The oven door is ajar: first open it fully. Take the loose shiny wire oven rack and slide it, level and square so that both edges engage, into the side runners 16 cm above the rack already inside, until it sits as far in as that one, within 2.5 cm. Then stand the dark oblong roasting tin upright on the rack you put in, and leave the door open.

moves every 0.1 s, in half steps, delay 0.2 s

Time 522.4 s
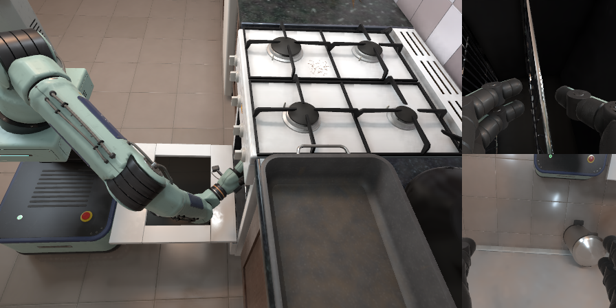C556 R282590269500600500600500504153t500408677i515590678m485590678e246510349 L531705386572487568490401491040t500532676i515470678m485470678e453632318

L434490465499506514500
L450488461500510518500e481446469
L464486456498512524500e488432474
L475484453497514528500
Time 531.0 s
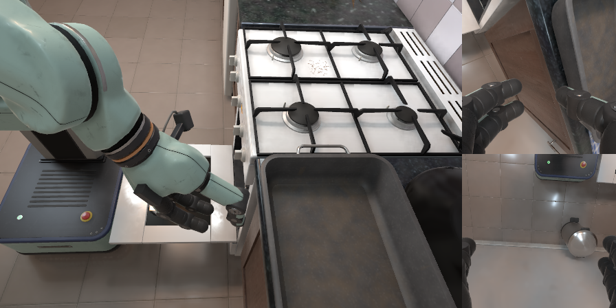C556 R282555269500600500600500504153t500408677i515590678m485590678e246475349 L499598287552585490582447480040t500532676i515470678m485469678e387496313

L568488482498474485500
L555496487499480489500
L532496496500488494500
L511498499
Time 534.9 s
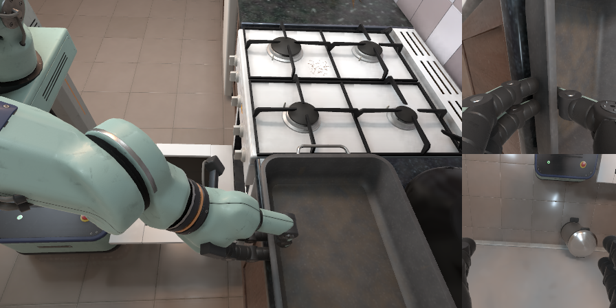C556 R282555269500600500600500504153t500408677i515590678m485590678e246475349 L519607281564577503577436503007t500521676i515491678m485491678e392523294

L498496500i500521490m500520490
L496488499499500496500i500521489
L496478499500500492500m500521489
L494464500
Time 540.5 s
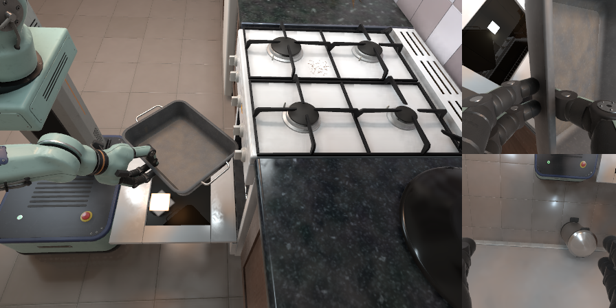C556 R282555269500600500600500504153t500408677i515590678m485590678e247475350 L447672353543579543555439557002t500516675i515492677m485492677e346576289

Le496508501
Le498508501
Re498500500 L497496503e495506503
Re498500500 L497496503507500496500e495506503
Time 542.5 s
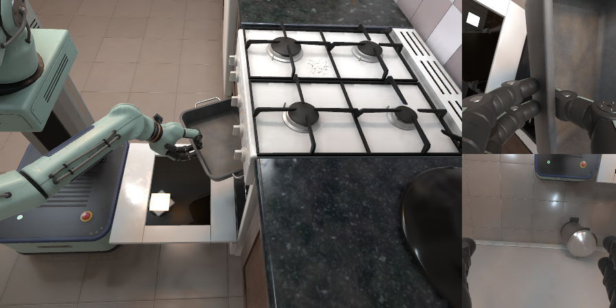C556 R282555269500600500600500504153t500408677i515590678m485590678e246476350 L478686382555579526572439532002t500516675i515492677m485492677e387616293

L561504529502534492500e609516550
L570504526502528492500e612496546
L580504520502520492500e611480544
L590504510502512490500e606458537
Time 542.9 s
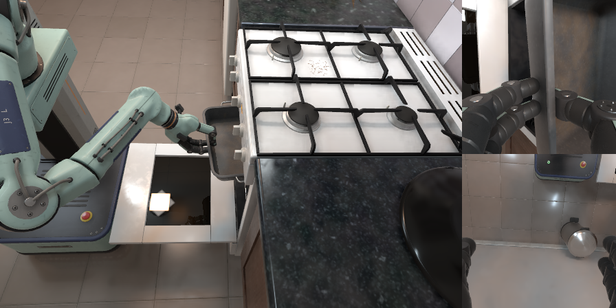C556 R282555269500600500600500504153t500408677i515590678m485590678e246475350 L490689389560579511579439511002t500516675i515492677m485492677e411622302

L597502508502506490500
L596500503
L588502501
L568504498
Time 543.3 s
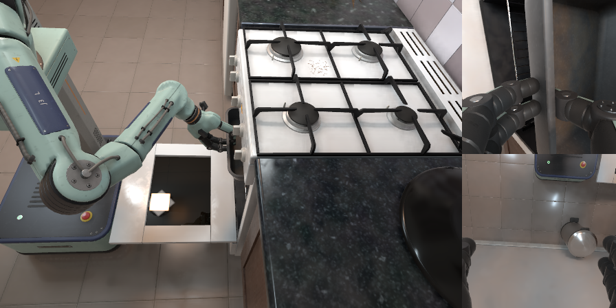C556 R282555269500600500600500504153t500408677i515590678m485590678e246475349 L508691393562579505579438502002t500516675i515492677m485492677e433614309

L546508499
L525508498
L515506498500500492500
hold
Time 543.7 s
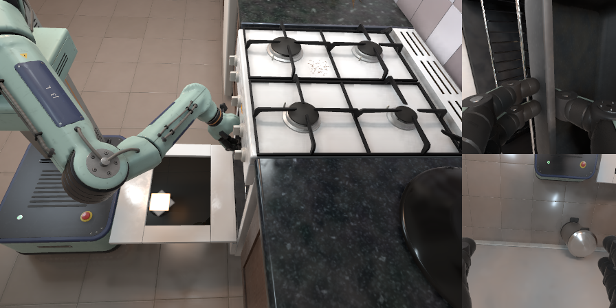C556 R282555269500600500600500504153t500408677i515590678m485590678e246475349 L523694393561579505579438502002t500516675i515492677m485492677e440614314

hold
hold
L498496500505500495500
hold
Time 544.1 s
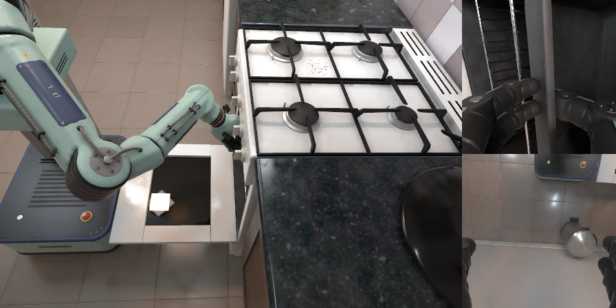C556 R282555269500600500600500504153t500408677i515590678m485590678e246475349 L524694393562578505578438502001t500516675i515492677m485492677e440615315

L500496500
Lm500520490
L498496500505500495500
hold
hold
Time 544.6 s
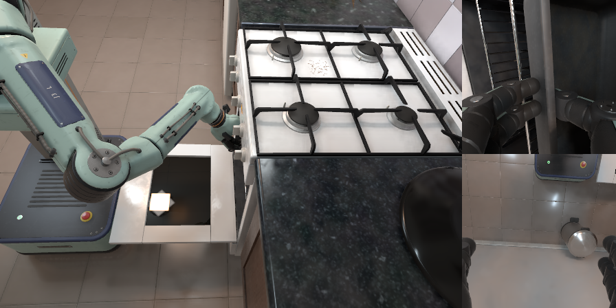C556 R282555269500600500600500504153t500408677i515590678m485590678e246475349 L524694393562578506579438501001t500516675i515492677m485493676e440615315

hold
hold
L502502500495500497500t500487495i500512495m500510496
L502504499491500494500t500501500i500501500m500501500
L502504499495502486500i500499500m500499500e495512503
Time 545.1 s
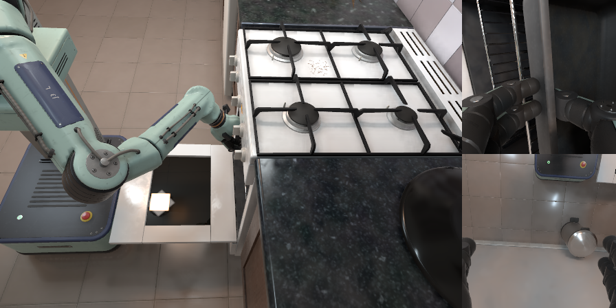C556 R282555269500600500600500504153t500408677i515590678m485590678e246475349 L524694393561579507579439501001t500516675i515492677m485493676e439615314

L498502500499502481500e484516496
L498498500500500475500t500499499i500498500m500499499e487510495
L498494500500500473500t500499499m500499500e489504493
L498490500501500469500t500503499i500495500m500495500e489506495
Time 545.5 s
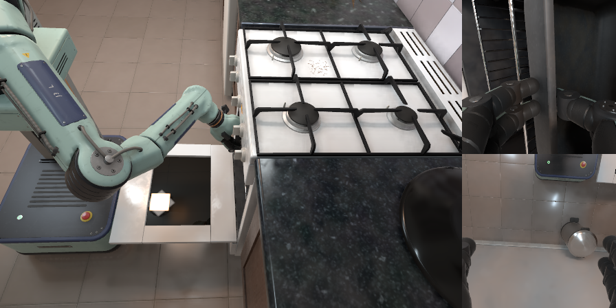C556 R282555269500600500600500504153t500408677i515590678m485590678e246475349 L525694393566575503575434503006t500520676i515491677m485491677e440615315

L496486499502502467500t500508500i500487500m500487500e486512499
L496486499501502463500t500513500i500482499m500483500e484520500
L498486500501500463500t500513500i500483499m500484500e486522505
L501490502500500465500t500506500i500492500m500492500e496518509
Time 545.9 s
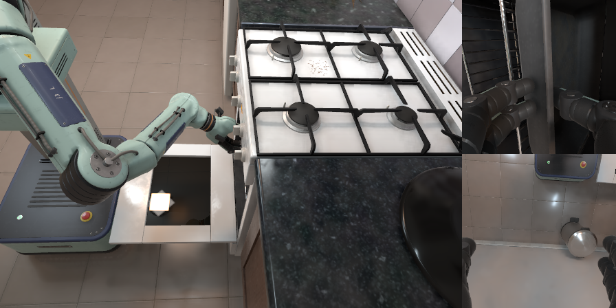C556 R282555269500600500600500504153t500408677i515590678m485590678e246475349 L525692393580560504560420502017t500523676i515484678m485484677e438616314

L506490501501500469500t500500501m500498500e509510515
L516494502501500480500t500496501i500502501e522498518
L533496502499500487500m500502501e526494519
L549496502t500497500e528494519
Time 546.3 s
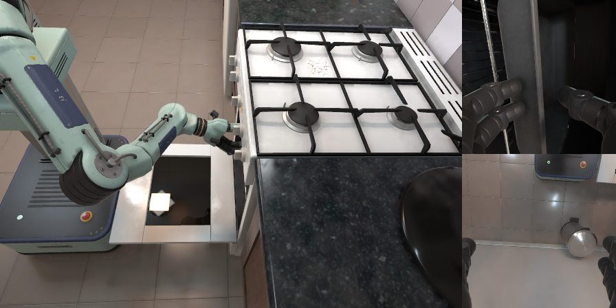C556 R282555269500600500600500504153t500408677i515590678m485590678e246475349 L525689393592540504540408501042t500534676i515470677m485470677e437619316

L557498502i500503500e528494519
L551498500i500503500m500503500e525492516
L535498500e516494512
L500498500e498500500
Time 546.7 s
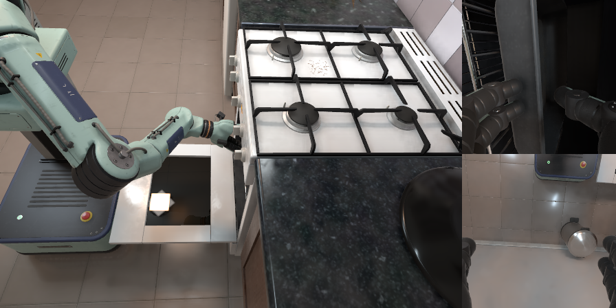C556 R282555269500600500600500504153t500408677i515590678m485590678e246475349 L533689393594535504535406502038t500530677i515470678m485470679e443618320

L466498498500500498500e484504488
L429498497
L408498498i500499500m500499500e461512474
L400496498e479496478
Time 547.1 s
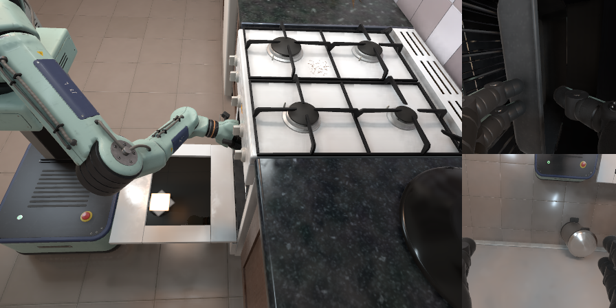C556 R282555269500600500600500504153t500408677i515590678m485590678e246475349 L534688393594534504534406502035t500530677i515472678m485472678e443617320

L400494498e480496481
L402488496e465506477
L400484496e454514476
L402478496e476500482
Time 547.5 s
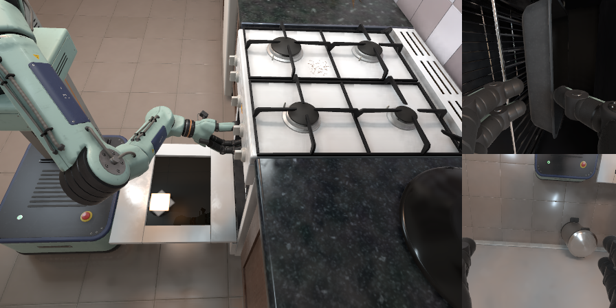C556 R282555269500600500600500504153t500408677i515590678m485590678e246475349 L515687393594534504534406502036t500530677i515472678m485472678e438617315

L406478497e479502485
L422480497e471508485
L443484498
L469490499
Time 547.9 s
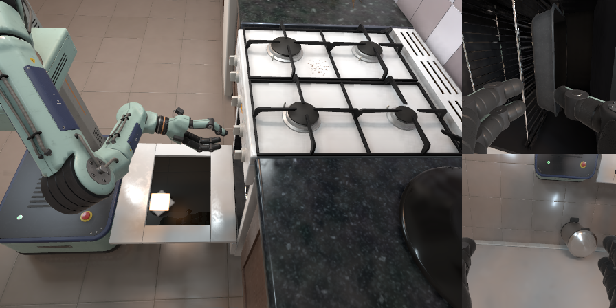C556 R282555269500600500600500504153t500408677i515590678m485590678e246475349 L494683392594534505534406502036t500530677i515471678m485471679e431618310

L490498500
hold
hold
hold
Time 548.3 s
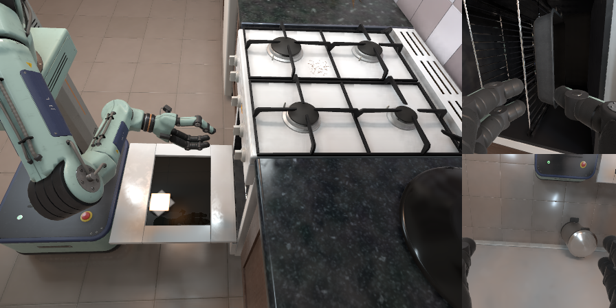C556 R282555269500600500600500504153t500408677i515590678m485590678e246475349 L486681391594534504534406502036t500530677i515471678m485471679e426620308

hold
hold
hold
hold
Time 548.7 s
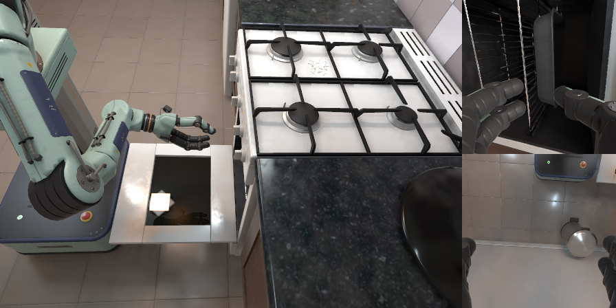C556 R282555269500600500600500504153t500408677i515590678m485590678e246475349 L487681391594534504534406502036t500530677i515471678m485471679e426620308

hold
hold
hold
hold
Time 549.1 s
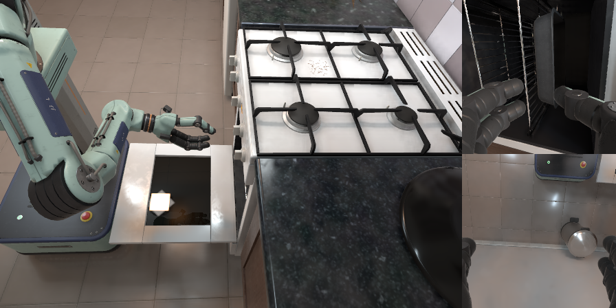C556 R282555269500600500600500504153t500408677i515590678m485590678e246475349 L487681391594534504534406502036t500530677i515471678m485471679e426620308

done
